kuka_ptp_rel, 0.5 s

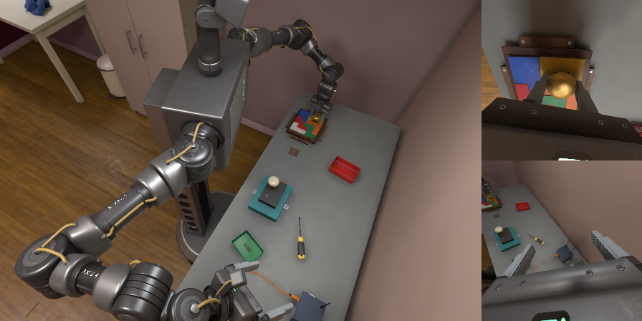R joints 85 123 -64 124 -46 37 -119, 325 -519 508, 71 48 -52, 68 -65 33, 110. L joints 65 56 -95 84 -62 -11 -2, 470 467 55, 1 0 -100, 88 -47 1, 50. Torso joints 916. Base. Camera 277 -649 1173, -11 55 -83, 98 22 2

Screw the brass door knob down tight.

L: PTP_REL {A1 0.66, A2 0.50, A3 0.10, A4 1.07, A5 -0.79, A6 -0.02, A7 -0.34}
L: GRIP(65.5)
